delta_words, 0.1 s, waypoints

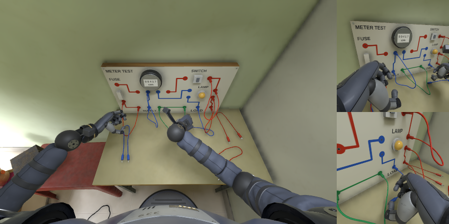R 65 598 405, -24 85 48, 84 -6 53, 16, tips 17 25 106, 17 69 108, 6 43 74, -10 40 66, -21 39 60. L -202 502 325, 67 72 19, 0 26 -97, 17, tips 17 -24 107, 17 -69 108, 6 -43 74, -10 -40 66, -21 -39 60. Base. Head 0 52. Camera 694, 0 78 62, 100 0 0

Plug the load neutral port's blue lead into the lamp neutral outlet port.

R left 1 down 12 near 1 tipnear 1 ccw 9 tipleft 1 open 1t499500500i500500500m500501499r500500500l500500500 L right 1 tipnear 1 tipright 1 open 1t500500500i500500500m500500500r500500501l501500499 B500500500 E500500
